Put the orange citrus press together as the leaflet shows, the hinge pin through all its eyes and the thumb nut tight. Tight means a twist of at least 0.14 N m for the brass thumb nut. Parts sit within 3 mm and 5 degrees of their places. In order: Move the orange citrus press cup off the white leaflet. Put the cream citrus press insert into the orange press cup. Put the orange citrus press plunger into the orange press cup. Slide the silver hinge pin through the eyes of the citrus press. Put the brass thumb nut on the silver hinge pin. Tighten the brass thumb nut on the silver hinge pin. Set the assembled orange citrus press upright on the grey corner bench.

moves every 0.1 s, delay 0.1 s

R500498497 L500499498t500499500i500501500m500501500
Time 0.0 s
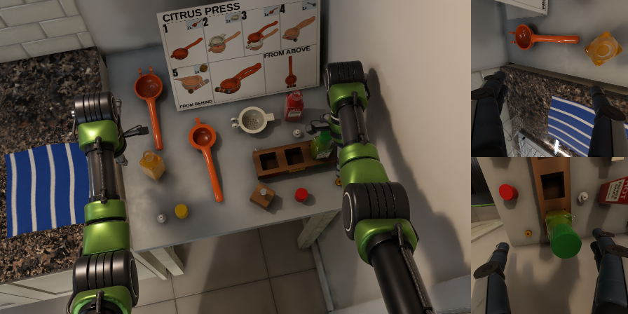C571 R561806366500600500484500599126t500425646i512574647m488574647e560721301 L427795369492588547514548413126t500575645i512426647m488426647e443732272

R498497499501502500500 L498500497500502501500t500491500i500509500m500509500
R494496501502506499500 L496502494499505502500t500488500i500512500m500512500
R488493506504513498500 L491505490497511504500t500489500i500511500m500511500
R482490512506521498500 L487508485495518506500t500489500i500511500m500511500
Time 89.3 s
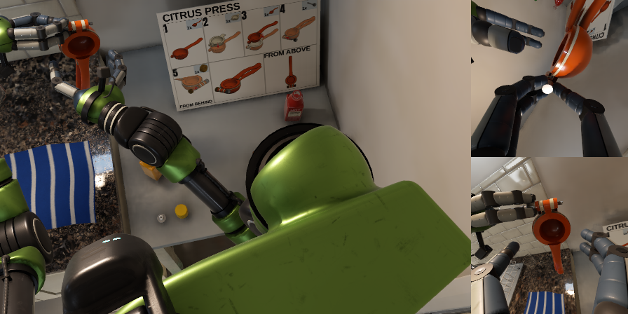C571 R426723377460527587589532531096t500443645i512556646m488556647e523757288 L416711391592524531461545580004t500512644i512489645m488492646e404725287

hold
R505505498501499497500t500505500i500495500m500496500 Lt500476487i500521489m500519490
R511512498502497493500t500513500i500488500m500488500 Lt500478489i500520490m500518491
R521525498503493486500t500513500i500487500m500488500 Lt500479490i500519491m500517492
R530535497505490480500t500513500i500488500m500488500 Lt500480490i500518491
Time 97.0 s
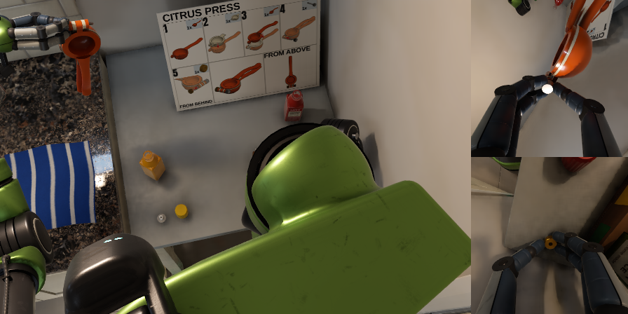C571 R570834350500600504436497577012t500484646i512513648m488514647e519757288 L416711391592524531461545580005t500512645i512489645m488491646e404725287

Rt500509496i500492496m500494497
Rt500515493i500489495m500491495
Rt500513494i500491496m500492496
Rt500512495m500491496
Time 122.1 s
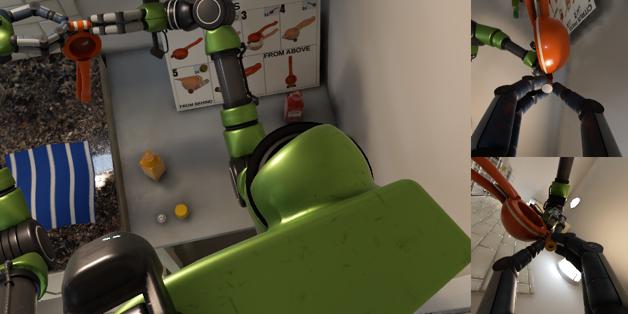C571 R431717396410472467542428445010t500485645i512511646m488514646e511749326 L416711391592526530469499595004t500511645i512488645m488492646e404728284

R501498498514504505500t500497500i500504500m500503500 L500499497487496495500
R501498498536510513500i500503500 L500499497468491488500
R501498498552515519500t500498500 L500499498454486483500
R501498498556517521500t500499500 L500499498450485482500
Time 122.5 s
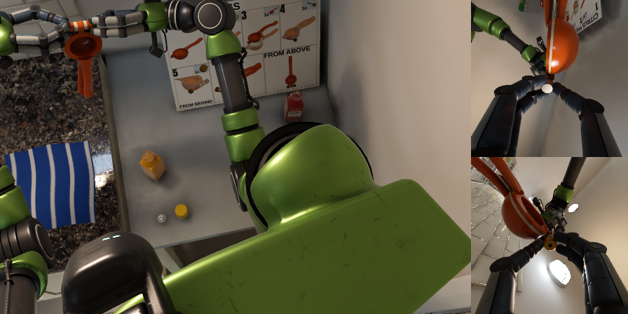C571 R431717395410472466544448427017t500482645i512515646m488517646e511750323 L416712391592524530465522591004t500511645i512488645m488492646e404728284

R501498500550516519500i500502500 L499499498455486484500
R500499501533511512500m500501500 L499499498470490489500
R500500500516506506500i500502500 L499499499485495495500
Rt500499500
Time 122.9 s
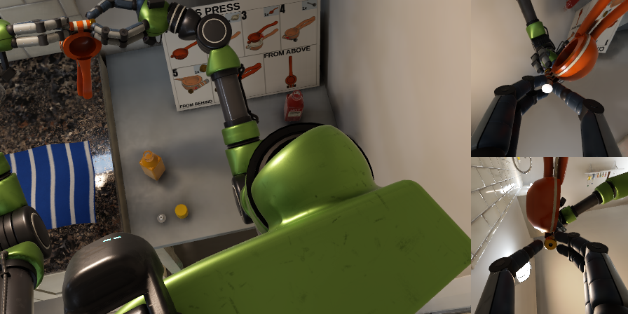C571 R431716396410473466535502406019t500481645i512517646m488518647e512752318 L416712391592523533461567563004t500511645i512488645m488492646e404723289

Ri500501500
Rt500499501
Ri500501501
hold
hold
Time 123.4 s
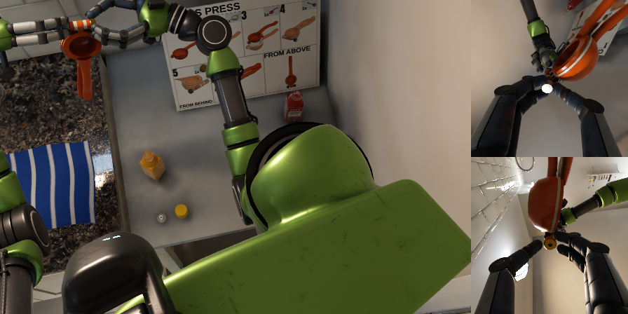C571 R431716396410473466534504406021t500480646i512518646m488518647e512752317 L416712391592524532461568561004t500511645i512488645m488492646e404722289

Rt500506500i500495500m500495500
R499499498499500500500i500494500
Rt500506500m500495500
R499499497496499499500t500506500i500494500m500495500 L501498497504501501500
R499499497482494493500t500501500i500499500m500495500 L501498498517505506500
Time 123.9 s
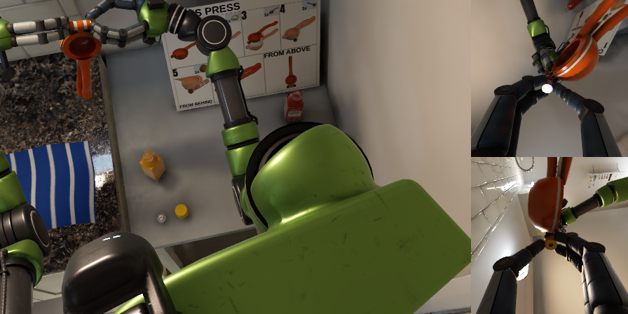C571 R431716396410473466534503406012t500485646i512514647m488514647e512752317 L416712391592524532461568561004t500511645i512488645m488492646e404722289

R499499497465488487500t500504498i500497498m500498499 L501498498533510511500
R499498498450484481500t500509495i500493497m500494497 L501497498546514516500
R499499499441482477500t500515493i500490496m500491496 L500497498554516519500
R499499500450485480500t500516493i500488496m500489495 L499498499545513516500t500487494i500512495m500509496
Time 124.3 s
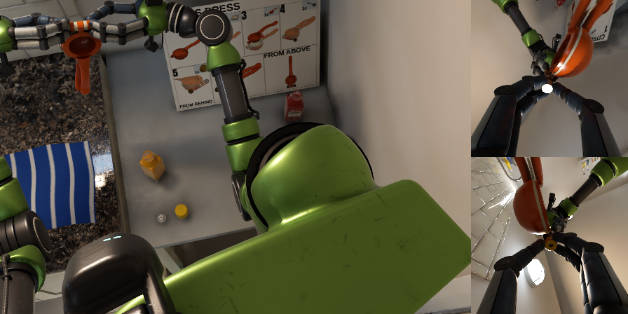C571 R431716395410472465542476412010t500486646i512513647m488513647e512752320 L416711391592524531461548579004t500511645i512488645m488492646e404725286

R500500500470491488500 L499499499527507510500
R500499499488497495500t500514494
Ri500488495 L500498497503500500500i500514494
L500498497t500484492i500515493m500511495
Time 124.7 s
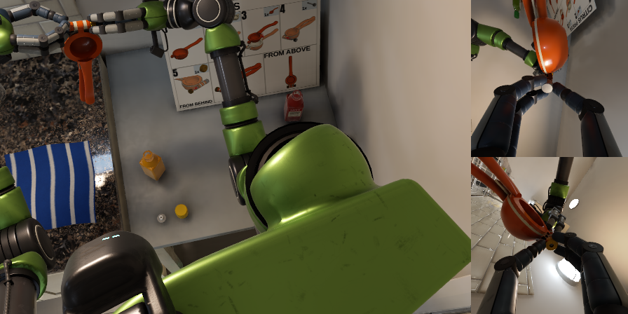C571 R431717396410472466543428446008t500488645i512512647m488513646e510749326 L416711391592526529470499595005t500512645i512488645m488492646e404728284

Lt500482491i500517492m500513494
R500499498 Lt500481491i500518492
Rt500513494i500489496
Rt500506497i500495498m500495498
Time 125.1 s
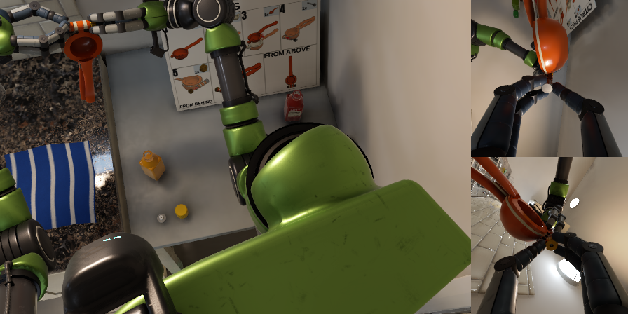C571 R431716396410472466543428446008t500487645i512512646m488512646e510749326 L416711391592525530470499595004t500511645i512488645m488492646e404728284

Rt500499500i500501500m500501500
Rt500499500i500502500m500502500
R501499498501500500500t500498500i500503500m500503500
R501499498515504505500t500497500i500504500m500504500 L500499497487496496500
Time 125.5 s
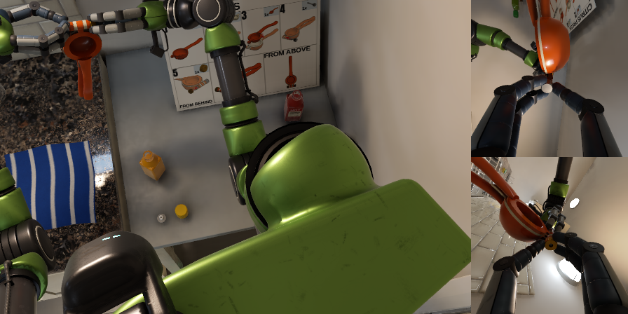C571 R431717396410472466543428446010t500486645i512513647m488513646e510749326 L416711391592525530469499595004t500511645i512488645m488492646e404728284

R501498498536510513500t500497500 L500499497468491488500
R501498497551515519500t500497500m500502500 L500499498454486483500
R501498498555517521500i500502500m500501500 L500499498450485482500
R501499499550517519500 L500499498454486484500
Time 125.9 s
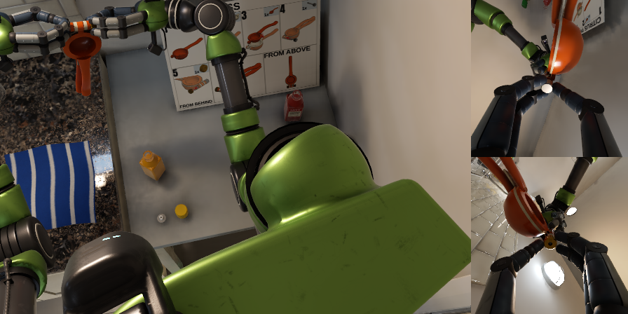C571 R431716396410473464544456422018t500482645i512517647m488517646e511751322 L416711391592524530464530588004t500511645i512488645m488492646e404727285

R501500500533512513500m500501500 L500499498469490489500
hold
hold
R500499498501501501500t500499500 L500498498499500500500
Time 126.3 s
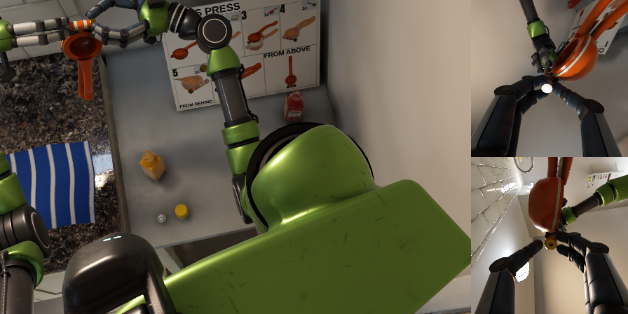C571 R432716396410473466535503406020t500481645i512518647m488518646e512752318 L416712391592523533461568562004t500511645i512488645m488492646e404723289

hold
R500499497
hold
Rt500505500i500495500m500496500
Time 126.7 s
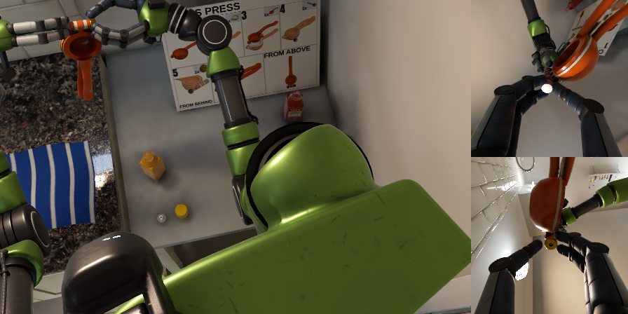C571 R432716396410473467534504406021t500480645i512518647m488518646e512752317 L416712391592523533461569561004t500511645i512488645m488492646e404722289

hold
Ri500495500m500496500 L500499498501501500500
R499499498499499499500t500505500i500495500m500495500
R499498498495498498500t500502500i500495500 L500498498505502501500
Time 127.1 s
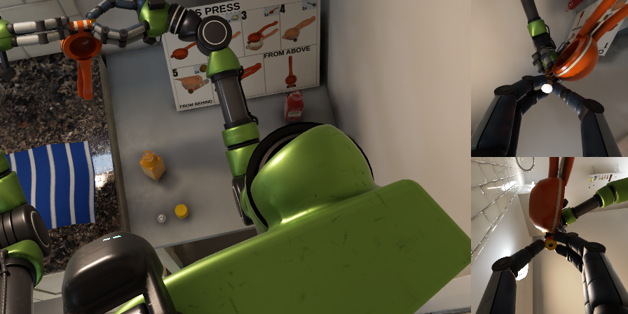C571 R432716396410473467534504406013t500484645i512514647m488515646e512753317 L416712391592523532461569561004t500511645i512488645m488492646e404722289

R499499497480493492500t500501500i500499500m500499500 L500498498519505506500
R499499497463489486500t500506497i500495498m500496498 L500498498534510512500
R499499497448485480500t500512494i500492496m500492496 L501497498547514517500t500482491i500517492
R499500498441483477500t500515493i500490495m500489495 L500497498554516520500t500488495i500513495m500508497
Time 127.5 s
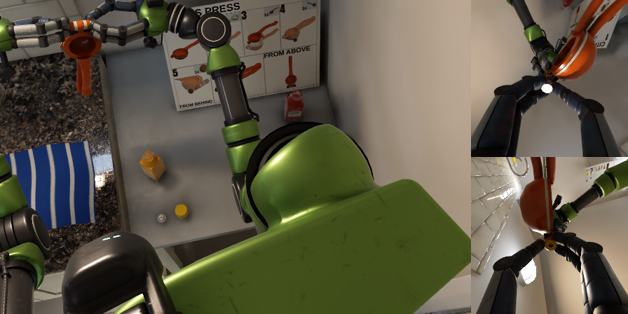C571 R431716396410473465540482410011t500485646i512512647m488514647e512752319 L416712391592523531461553575004t500511645i512488645m488492646e404724288

R500500499452486481500 L500498498544512516500
R500500500472492488500i500490496m500489496 L499499499526506509500t500487494m500508496
Lt500486494i500514494m500509496
hold
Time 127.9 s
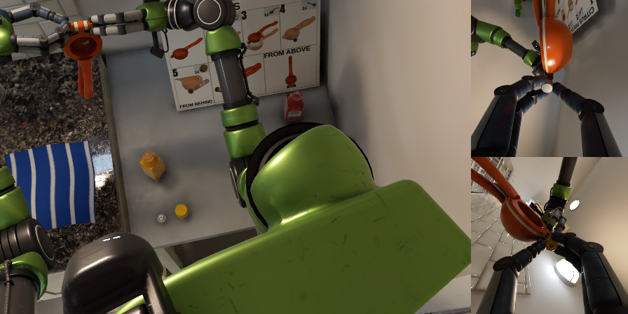C571 R431717396410473466542429444008t500487644i512511646m488513646e511749326 L416711391592526529469501595005t500512645i512487646m488492646e404728284

R501498498500500500500 Lt500484492i500517492m500511495
Lt500481490i500518491m500513494
R500499498t500511496i500492497m500492497
Rt500504499i500497499m500497499 Lt500482491
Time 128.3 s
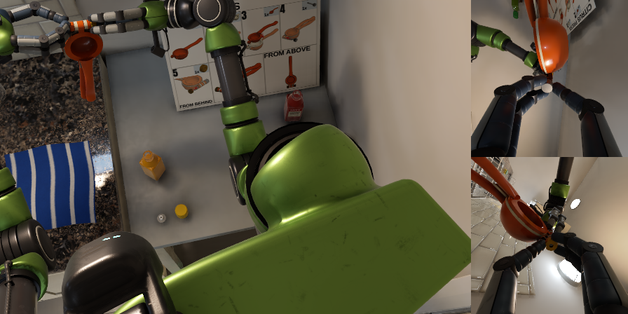C571 R431717396410473466542427445008t500487644i512511646m488513646e510749326 L416711391592526530470498595004t500511645i512487646m488492646e404728284

Rt500499500i500501500m500501500 Li500518492
Rt500498500i500502500m500502500
R500498498503501501500t500497500i500503500m500503500 L500498497497499499500
R501498497521506508500i500503500m500503500 L500499497481495493500
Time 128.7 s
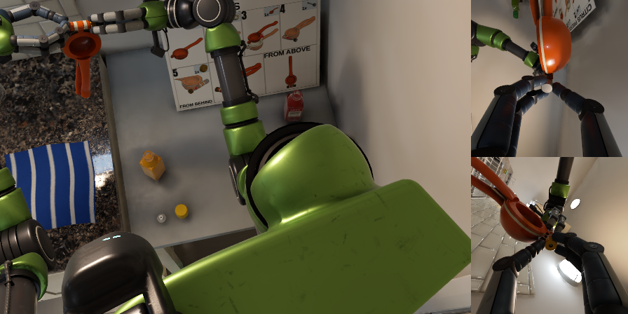C571 R431717396410473466542427445011t500485645i512512646m488514646e510749326 L416711391592526530469499595004t500511644i512488645m488492646e404728284

R501498497541512516500i500503500 L500499497463489486500
R501499498553516521500t500499499 L500499498452486482500
R501499499555518522500i500501500 L500499498450484482500
R501499500545516518500i500502500 L499499498458487485500
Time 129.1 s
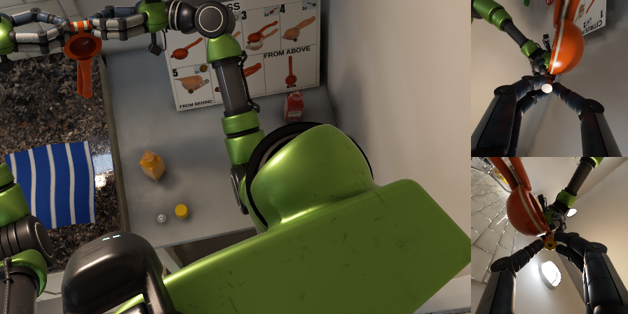C571 R431716395410473465543461419016t500483645i512516646m488517646e512751321 L416711391592524530463535586004t500511644i512488645m488492646e404726286

R500500500527511511500t500499500 L499499499474492491500
Rt500499501m500501500
R500500498503501501500i500501500 L500498498497499499500
R500499498t500499501
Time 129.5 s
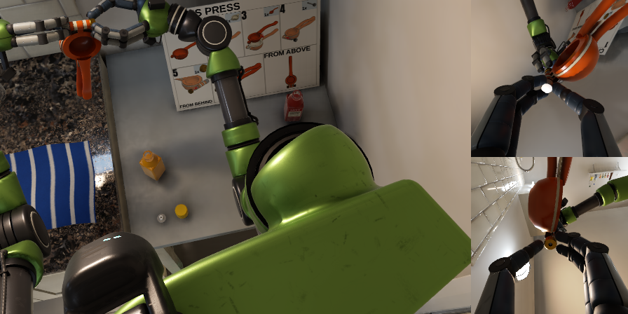C571 R431717396410472467533503406018t500482644i512517646m488517646e512753317 L416712391592523532461569561004t500511644i512488645m488492646e403722289

L501498497
Ri500501500
hold
hold
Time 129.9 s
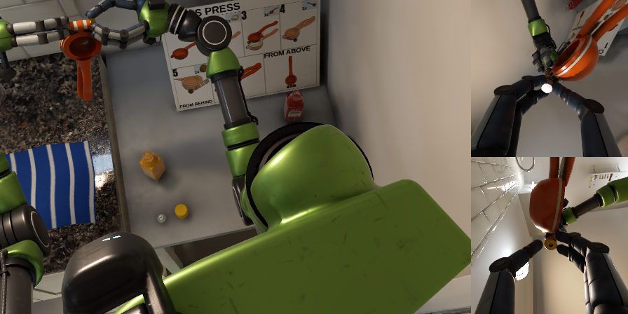C571 R431717396410472467534503406020t500481645i512518646m488518646e512753317 L416712391592523533461569561004t500511644i512488645m488492646e404722289

hold
Rt500505500i500496500m500496500
R500498497
Rt500505500m500496500 L500498498501501500500
R499499497497499499500t500505500i500496500m500496500 L500498498504501501500
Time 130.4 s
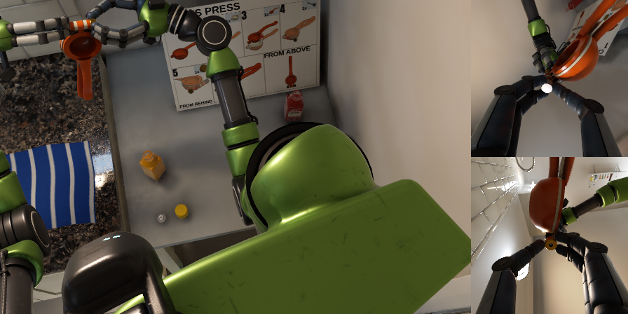C571 R431716396410472467534503406014t500485645i512516646m488515646e512753317 L416712391592523533461569561004t500511644i512488645m488492646e404722289

R499499497482494494500t500499500i500496500m500495500 L500498498517505506500
R499499497466489487500t500499500i500496500m500501500 L500498498531509512500
R500499497452485482500t500504498i500499499m500498499 L500497498544513516500
R500499498443483478500t500512496i500497499m500495498 L501497498553516519500t500487495i500514494m500508497
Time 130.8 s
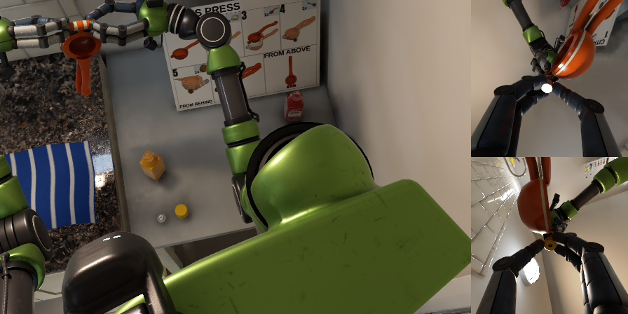C571 R431716396410472466539484409012t500484646i512512646m488513647e512752318 L416712391592524531461555574004t500511644i512488645m488492646e404724288

R500500499449485480500t500514494i500497498m500491496 L500498498547513516500t500488495m500507497
R500499499468491486500t500513495i500495498m500489496 L499499499529507510500t500487494i500515493m500508496
R500499499t500512495i500493497m500488495 L499499499512502504500t500488495i500514494m500507497
R500498498497499498500m500488495
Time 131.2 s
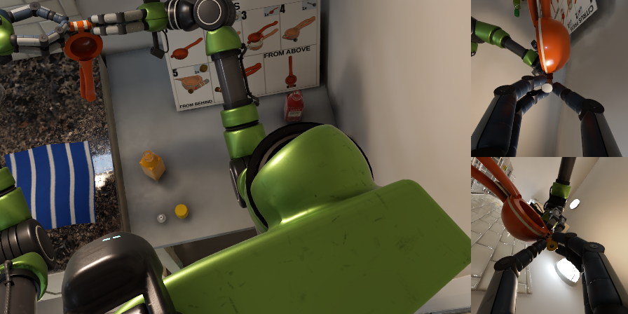C571 R431717396410473467542429444009t500488645i512512646m488515647e511750325 L416711391592525530469500595005t500512645i512487646m488493646e404728284

Rm500487495 L500498497501500500500t500485493i500516493m500508496
Rt500512495 Lt500483492i500517492m500510496
Rt500514494i500492497m500487495 Lt500481491i500519491m500512495
L499499498
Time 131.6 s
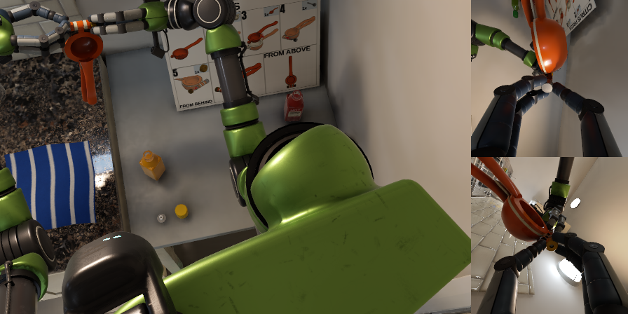C571 R431717395410473467542428445008t500488645i512512646m488514646e511749326 L416711391592525530469499595004t500511645i512487646m488493646e405728284

Rt500507498i500496499m500493498
Rt500499500i500500501m500499500
Rt500498500i500502500m500502500
Rt500497500i500503500m500503500
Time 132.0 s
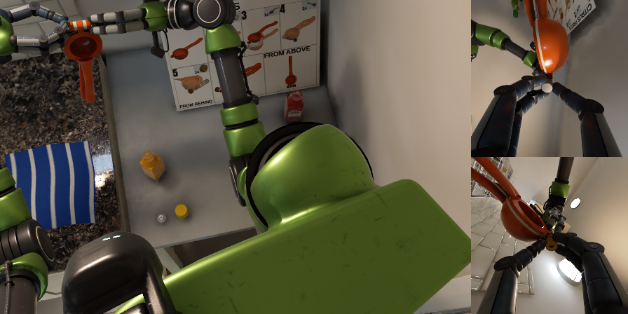C571 R431717396410473467542428445010t500487645i512512646m488515647e511749326 L416711391592525530469499595004t500511645i512487646m488493646e404728284

R501499498512503505500t500498499i500504499m500504499 L501499497489497496500
R501498498533509513500m500503500 L501499497470492489500
R501498498550514519500i500502500m500501500 L500499498455487484500
R501498499556517521500t500499500 L499499498450485482500
